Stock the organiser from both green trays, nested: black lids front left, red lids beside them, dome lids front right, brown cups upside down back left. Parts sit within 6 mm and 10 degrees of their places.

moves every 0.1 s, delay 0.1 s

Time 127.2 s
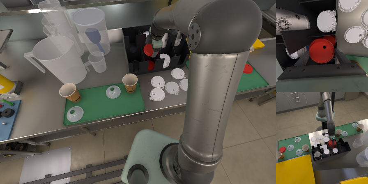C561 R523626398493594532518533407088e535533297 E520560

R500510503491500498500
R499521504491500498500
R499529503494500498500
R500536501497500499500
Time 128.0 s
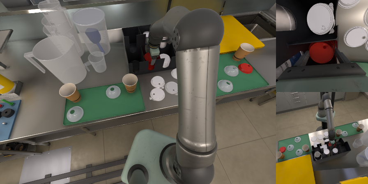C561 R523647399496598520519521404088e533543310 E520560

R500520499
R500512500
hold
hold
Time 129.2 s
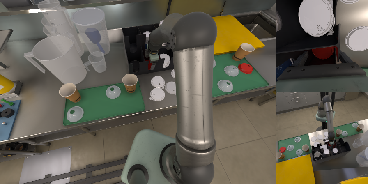C561 R524654398496598521519521404098e532545312 E520560

R502454489
R505452484
R506457476500499499500
R513469469500498496500
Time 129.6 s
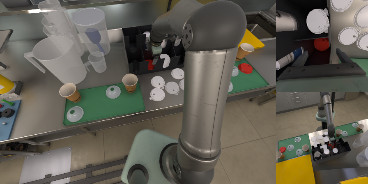C561 R525634392496598521519521404098e535536302 E520560

R524484464500497494500
R536496469500496494500
R547502483501496494500
R553505496500497494500
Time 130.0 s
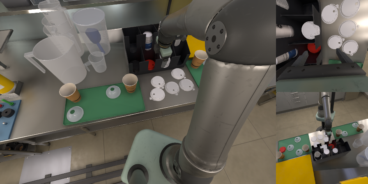C561 R537628378503598522525520405098e538527287 E520560

R554507503500497494500
R554507505500497494500
R554507506501497494500
R554507507501496495500
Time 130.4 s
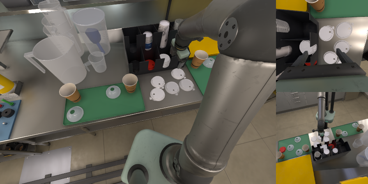C561 R561631379511597523532518407098e543527288 E520560

R554507507501497495500
R554507507501497494500
R553507506501497494500
R554507507501497495500
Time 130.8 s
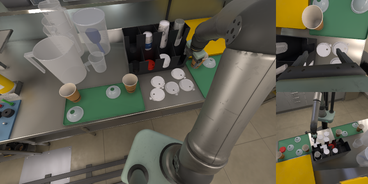C561 R585634382517595524538516409098e550530293 E520560

R554507507501497495500
R554507507501497494500
R553506506501497494500
R553506506501497494500
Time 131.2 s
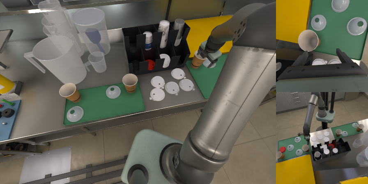C561 R609637384523594526544514411098e559535299 E520560

R554507507501497495500
R554507507501497495500
R554507507501497494500
R553506507501496494500
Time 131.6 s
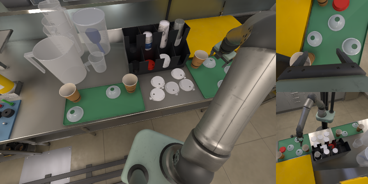C561 R633640387529591528549511413098e570541304 E520560

R553507507501497494500
R554507506501497495500
R552506507501496495500
R554506506501497494500
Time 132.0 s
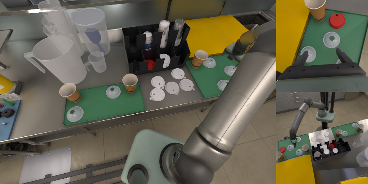C561 R656643389535589531554508416098e583551307 E520560

R553507507501497494500
R553507507501497494500
R554506507502497494500
R553506508502497494500
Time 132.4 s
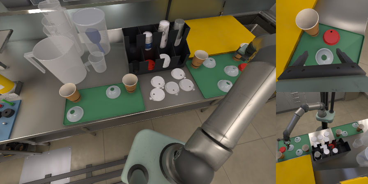C561 R680646392541585533558504419098e596564310 E520560

R553507508501497495500
R544511506501497495500
R529518503
R514517503501499498500
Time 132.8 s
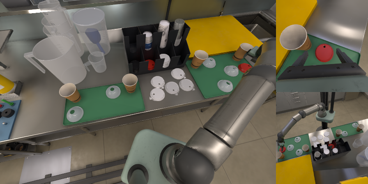C561 R701651394545582536562500422098e609586311 E520560

R506509502
hold
hold
hold
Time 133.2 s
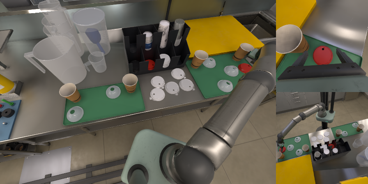C561 R703654395546581537563500422098e612594311 E520560

R500510501500500500506
R500519501
R500524501
R500521500
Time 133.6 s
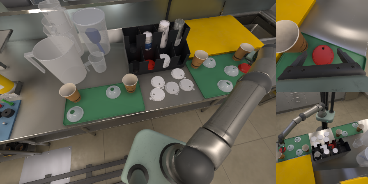C561 R703659395546581537563500422104e612596311 E520560

R500519500
R500515500
R500509500
hold
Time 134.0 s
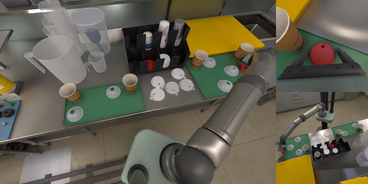C561 R703667395546581537563500422104e612601312 E520560

R500499500
hold
R500500500500500500486
R500500500
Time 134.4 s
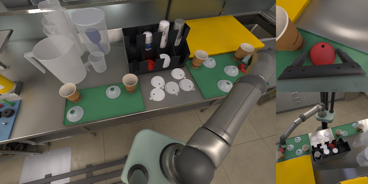C561 R703667395546581537563500422104e612601312 E520560

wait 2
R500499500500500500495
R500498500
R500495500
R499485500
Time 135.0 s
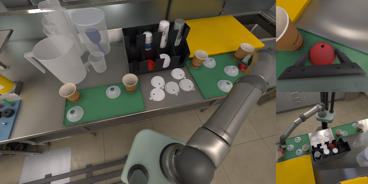C561 R703667395546581537563500422093e612601312 E520560

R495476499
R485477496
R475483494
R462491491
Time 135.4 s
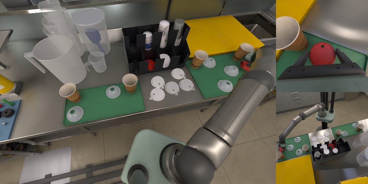C561 R700659394546581537563500422094e610590311 E520560

R452498488
R448501486
R447502486
R447502486
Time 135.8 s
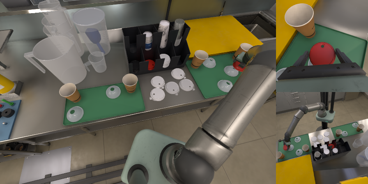C561 R681656390546580538563500422093e598567310 E520560

R447501487
R448501487
R448501487
R448501487
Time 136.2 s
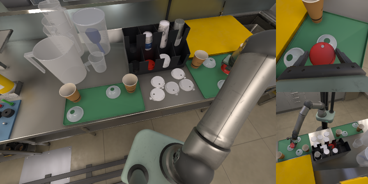C561 R658656384546581537563501422093e581553311 E520560

R448502487
R451503488
R457505490
R470514493
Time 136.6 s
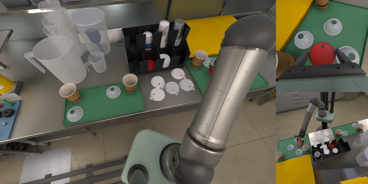C561 R635657379546581537563500422093e563546311 E520560

R482521496
R492522498
R497517500
R500510500
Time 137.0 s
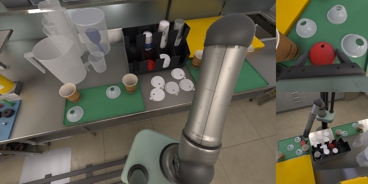C561 R626664377546581537562500422093e555548315 E520560

hold
hold
hold
R500500500500500500510
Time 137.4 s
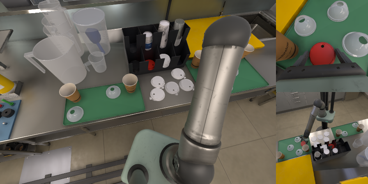C561 R625667377546581537563500422093e556550317 E520560

hold
hold
hold
R500500500499500501500
R500500500495502506500
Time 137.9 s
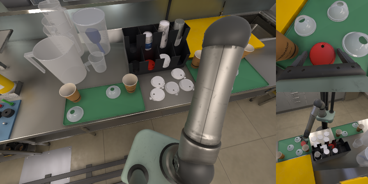C561 R625667377546581537563500422103e556550317 E520560

R501500500491504511500
R501500500488505516500
R500500499487505520500e546504488
R499501497488505523500
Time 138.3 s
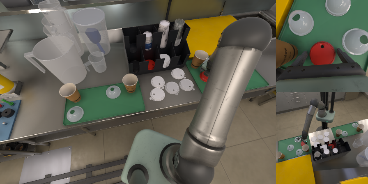C561 R626667377531593522558500418103e565549314 E520560

R498501496490505524500
R497501497493504521500
R497501497495503516500
hold
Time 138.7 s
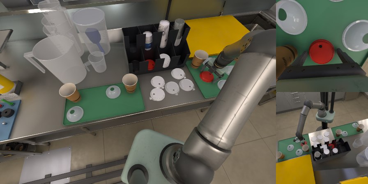C561 R625667375501600508551507414103e583554310 E520560

R499500500499500503500
R500500500
hold
R500500500500500500481
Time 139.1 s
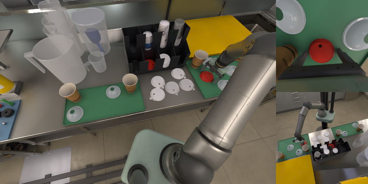C561 R624667375496600507550508414103e586556310 E520560

R500500500
hold
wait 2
R500499500500500500494
R500496500
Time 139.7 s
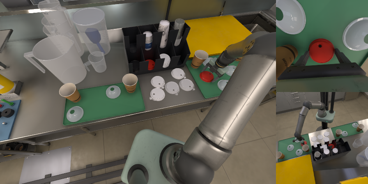C561 R624667375496600507550508414088e586556310 E520560

R500487500
R500475500
R500461500
R500451500
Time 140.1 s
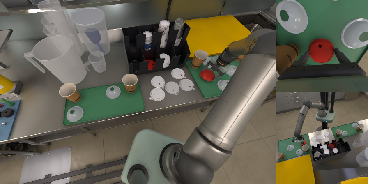C561 R624661375496600507550508414088e585553308 E520560

R498447500500501500500
R495448500
R485454502501501500500
R474463504502502501500
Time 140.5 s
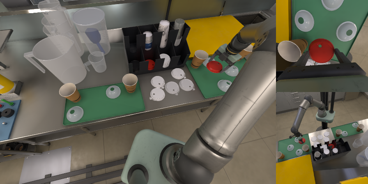C561 R623639375496600507549508413088e580544302 E520560

R462475506502503501500
R454485507503504501500
R448493508503505502500
R446497508503505502500
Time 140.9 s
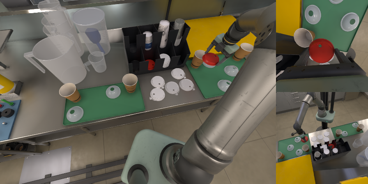C561 R608627378496599511545512412088e571536296 E520560

R446499508504505502500
R446499508504505502500
R447499508504505502500
R446499508504505501500
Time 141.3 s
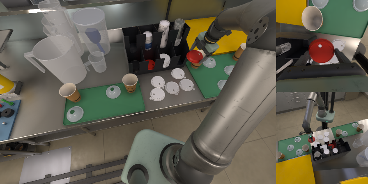C561 R584626382494598517537518409088e561532293 E520560

R446498508504505501500
R446499508504505502500
R446499508504505502500
R446498508504505502500
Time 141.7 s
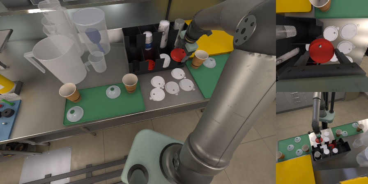C561 R560625385494597523530524408088e552529291 E520560

R446499508503505502500
R447499508503505502500
R451500509504504501500
R458501511503503501500
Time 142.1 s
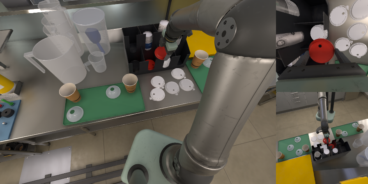C561 R537625389493596529522530407088e543529291 E520560

R472503517502502501500
R484504520
R493503513
hold
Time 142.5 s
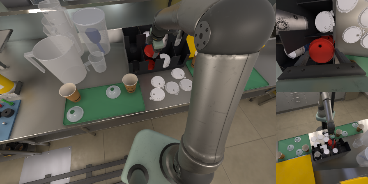C561 R523626396493595532518533407088e537532296 E520560

R501499500
hold
R500501501499501500500
R500505502495501499500
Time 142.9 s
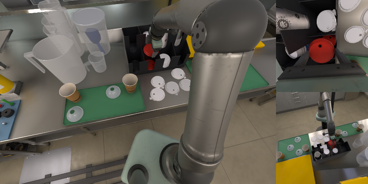C561 R523626397493594532518533407088e537532297 E520560

R500511504492500498500
R500520505492500498500
R500528503494500498500
R500536501
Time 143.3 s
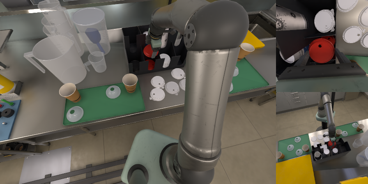C561 R523631399495597523518524404088e536537303 E520560

R500540500
R500538499
R500533499
R500527499
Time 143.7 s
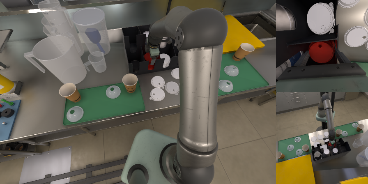C561 R523647399496598521518521404088e534543310 E520560

R500521499
R500511499
R500503500
hold
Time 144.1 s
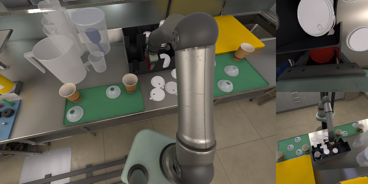C561 R523656399496598521518521404088e534546313 E520560

hold
R500500500499500500510
hold
hold
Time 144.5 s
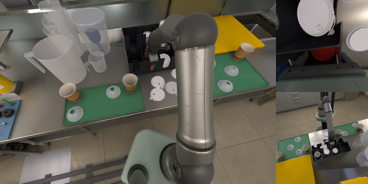C561 R523657399496598520518520404098e534546314 E520560

hold
R501492498
R501477495
R502463492
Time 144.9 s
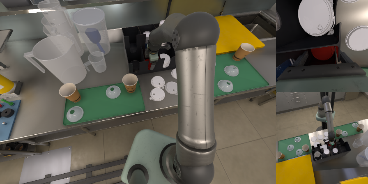C561 R523654398496598520518520404098e534546313 E520560

R502455490
R503453485
R505456477
R503468467499500500500
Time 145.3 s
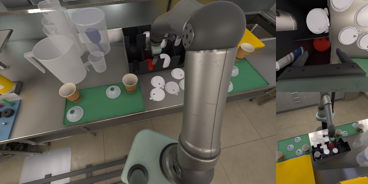C561 R524634392496598520518521404098e535536303 E520560

R496482456498500500500
R483493455497500500500
R470498461497500499500
R459501468497500499500
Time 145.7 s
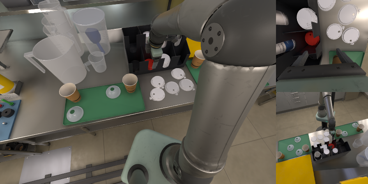C561 R520627375496598518518518403098e536527287 E520560

R454501473497500499500
R452501477
R452502479498500500500
R452502478497500500500
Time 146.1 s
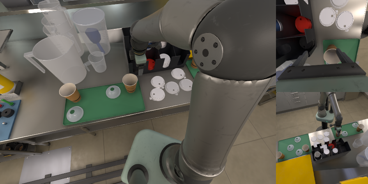C561 R499628363498599515518515403098e531525281 E520560

R451502478
R451502478498500500500
R452503478497500500500
R454510479
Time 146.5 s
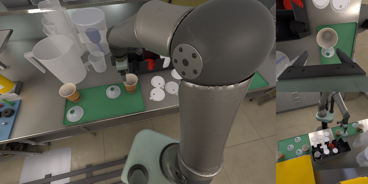C561 R478628354498599511518511402098e523526281 E520560

R459521481498500500500
R470533486
R482545493
R493545496500499500500
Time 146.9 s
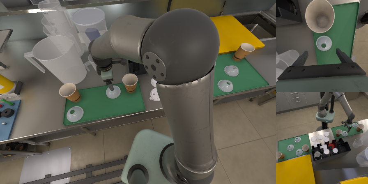C561 R462640347498600509518509402098e514531284 E520560

R498538499e489513517
R500525500
R501511500
hold
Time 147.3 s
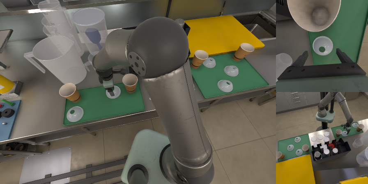C561 R461654346498600508519509402098e508536291 E520560

hold
hold
R500509500500500500503
R500518499
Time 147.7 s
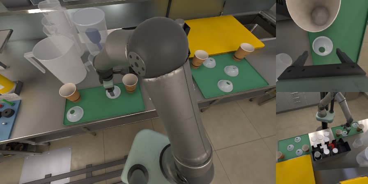C561 R461655346498600509519509402098e508537291 E520560

R499522499
R500521500
R500519500
R500515500
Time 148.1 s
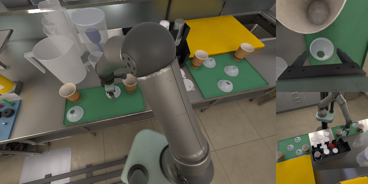C561 R461664346498600509519509402101e505540294 E520560

R500508499
R500502500
R500500500
hold
R500500500500500500474
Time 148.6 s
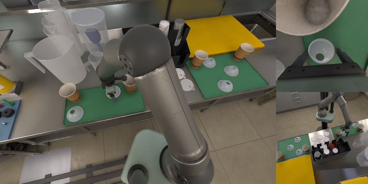C561 R461667346498600509519509402101e504542296 E520560

hold
hold
hold
hold
